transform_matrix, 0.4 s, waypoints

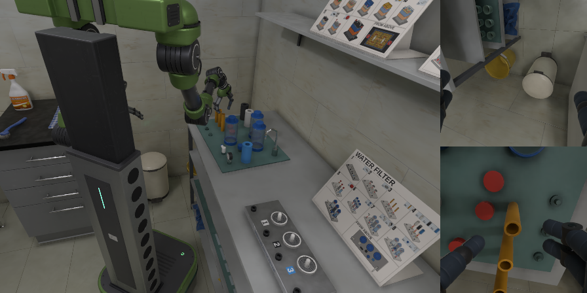R 672 -148 162, 0 0 -100, -86 52 0, 61, tips 0 -40 145, 12 39 147, -12 39 146. L 301 256 156, 41 -17 -90, -51 78 -37, 126, tips 0 75 145, 12 -74 147, -12 -74 147. Base. Camera -696 -703 883, 77 32 -56, 40 -91 4
right matrix: -0.517 -0.856 0.000 0.672 -0.856 0.517 0.000 -0.148 0.000 0.000 -1.000 0.162; gripper: 0.061; thumb: 0.000 -0.040 0.145; index: 0.012 0.039 0.147; middle: -0.012 0.039 0.146
left matrix: -0.761 -0.506 0.405 0.301 -0.606 0.777 -0.169 0.256 -0.229 -0.375 -0.898 0.156; gripper: 0.126; thumb: 0.000 0.075 0.145; index: 0.012 -0.074 0.147; middle: -0.012 -0.074 0.147
base: 0.000 0.000 0.000

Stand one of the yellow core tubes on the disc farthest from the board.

right matrix: -0.518 -0.856 0.000 0.673 -0.856 0.518 0.000 -0.149 0.000 0.000 -1.000 0.154; gripper: 0.051; thumb: 0.000 -0.032 0.145; index: 0.012 0.031 0.147; middle: -0.012 0.031 0.146
left matrix: -0.761 -0.506 0.405 0.301 -0.606 0.777 -0.169 0.256 -0.230 -0.374 -0.898 0.156
